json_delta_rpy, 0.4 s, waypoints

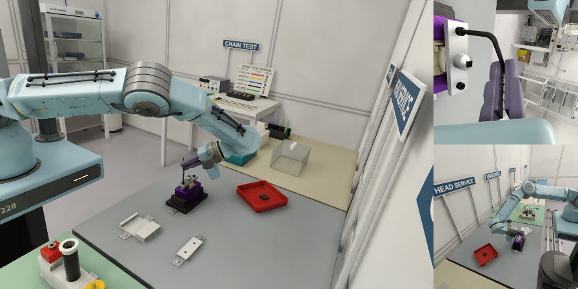R 409 333 120, -73 -46 -50, -40 -31 86, 3. Camera 824 -240 498, -44 81 -39, 85 51 10

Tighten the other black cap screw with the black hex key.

{"arm": {"position": {"x": -1.3, "y": -0.6, "z": -2.9}, "rotation": {"roll": 0.1, "pitch": -0.1, "yaw": -0.3}, "grip": 0.00}}
